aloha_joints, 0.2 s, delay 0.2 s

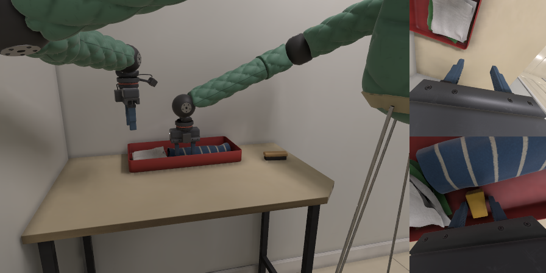R joints 72 14 -105 75 76 -68 93, 799 72 22, 0 -1 -100, -44 -90 1, 48. L joints 69 49 -82 96 74 -83 -60, 806 285 194, 1 0 -100, -95 31 -1, 61. Torso joints 865. Base. Camera -55 697 417, 73 -62 -28, -65 -76 0
[1.203, 0.847, -1.438, 1.679, 1.297, -1.443, -1.050, 0.55, 1.252, 0.239, -1.829, 1.315, 1.324, -1.180, 1.621, 0.44, 0.865, 0.000, 0.000, 0.000]

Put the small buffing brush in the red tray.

[1.203, 0.847, -1.438, 1.679, 1.297, -1.443, -1.050, 0.55, 1.254, 0.241, -1.828, 1.320, 1.325, -1.183, 1.622, 0.44, 0.865, 0.000, 0.000, 0.000]
